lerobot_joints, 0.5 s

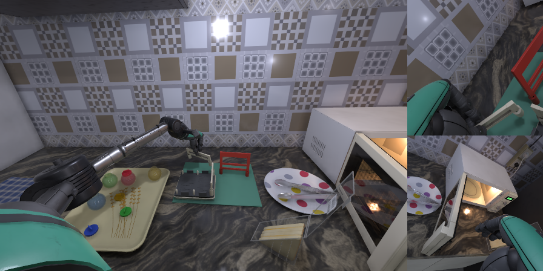R joints -2 132 36 115 113 -65 48, 428 -204 396, 0 0 -100, 100 0 0, 96, tips 15 -12 123, 21 106 124, 4 106 125, -13 107 122, -28 104 102. L joints 60 60 -48 68 71 -49 0, 638 462 115, 16 -1 -99, -99 3 -16, 0, tips 16 -35 125, 22 -49 125, 4 -51 123, -12 -49 122, -27 -49 110. Torso joints 317. Base. Head 34 23. Camera 102 53 516, 74 52 -43, 56 -83 -3
{"right_j1.pos": -1.8, "right_j2.pos": 132.1, "right_j3.pos": 36.0, "right_j4.pos": 115.4, "right_j5.pos": 113.0, "right_j6.pos": -65.5, "right_j7.pos": 47.9, "right_grip.pos": 100, "right_thumb_x.pos": 14.9, "right_thumb_y.pos": -12.0, "right_thumb_z.pos": 123.1, "right_index_x.pos": 21.1, "right_index_y.pos": 105.6, "right_index_z.pos": 124.2, "right_middle_x.pos": 3.9, "right_middle_y.pos": 106.3, "right_middle_z.pos": 125.3, "right_ring_x.pos": -12.6, "right_ring_y.pos": 106.7, "right_ring_z.pos": 121.6, "right_little_x.pos": -28.2, "right_little_y.pos": 104.4, "right_little_z.pos": 102.2, "left_j1.pos": 59.9, "left_j2.pos": 59.6, "left_j3.pos": -48.3, "left_j4.pos": 68.0, "left_j5.pos": 70.7, "left_j6.pos": -48.8, "left_j7.pos": -0.1, "left_grip.pos": 0, "left_thumb_x.pos": 15.7, "left_thumb_y.pos": -35.3, "left_thumb_z.pos": 125.1, "left_index_x.pos": 22.0, "left_index_y.pos": -49.2, "left_index_z.pos": 125.2, "left_middle_x.pos": 4.5, "left_middle_y.pos": -50.6, "left_middle_z.pos": 123.2, "left_ring_x.pos": -12.1, "left_ring_y.pos": -48.8, "left_ring_z.pos": 121.8, "left_little_x.pos": -27.2, "left_little_y.pos": -49.5, "left_little_z.pos": 109.6, "t1.pos": 317.2, "forward.pos": 0.0, "left.pos": 0.0, "turn_left.pos": 0.0, "pan.pos": 34.3, "tilt.pos": 22.8}

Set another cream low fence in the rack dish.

{"right_j1.pos": -1.9, "right_j2.pos": 132.1, "right_j3.pos": 35.9, "right_j4.pos": 115.5, "right_j5.pos": 112.8, "right_j6.pos": -65.3, "right_j7.pos": 48.0, "right_grip.pos": 100, "right_thumb_x.pos": 14.9, "right_thumb_y.pos": -12.0, "right_thumb_z.pos": 123.1, "right_index_x.pos": 21.1, "right_index_y.pos": 105.6, "right_index_z.pos": 124.3, "right_middle_x.pos": 3.9, "right_middle_y.pos": 106.3, "right_middle_z.pos": 125.3, "right_ring_x.pos": -12.6, "right_ring_y.pos": 106.7, "right_ring_z.pos": 121.6, "right_little_x.pos": -28.2, "right_little_y.pos": 104.3, "right_little_z.pos": 102.2, "left_j1.pos": 56.1, "left_j2.pos": 64.3, "left_j3.pos": -43.5, "left_j4.pos": 66.5, "left_j5.pos": 95.8, "left_j6.pos": -55.2, "left_j7.pos": -34.9, "left_grip.pos": 0, "left_thumb_x.pos": 18.1, "left_thumb_y.pos": -67.0, "left_thumb_z.pos": 111.2, "left_index_x.pos": 19.2, "left_index_y.pos": -35.8, "left_index_z.pos": 118.7, "left_middle_x.pos": 4.6, "left_middle_y.pos": -49.5, "left_middle_z.pos": 122.7, "left_ring_x.pos": -11.3, "left_ring_y.pos": -44.3, "left_ring_z.pos": 119.1, "left_little_x.pos": -27.1, "left_little_y.pos": -49.4, "left_little_z.pos": 109.6, "t1.pos": 318.4, "forward.pos": 0.0, "left.pos": 0.0, "turn_left.pos": 0.0, "pan.pos": 34.3, "tilt.pos": 22.8}
